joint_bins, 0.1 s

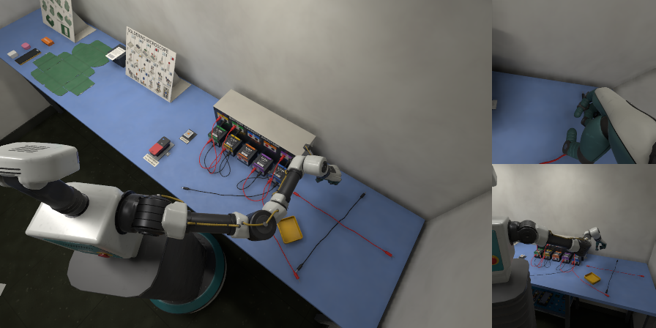R joints 7 66 67 38 -64 50, 356 -759 150, -5 3 -100, 42 -90 -5, 11, tips 18 29 106, 17 65 108, 6 43 74, -10 40 66, -22 39 59. Torso joints 442. Base. Camera -184 -502 1207, 48 9 -87, 13 -99 -3

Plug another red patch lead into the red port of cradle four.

117 131 131 152 140 107 28 128 128 128 128 128 128 128 128 128 128 128 128 128 128 128 128 128 128 128
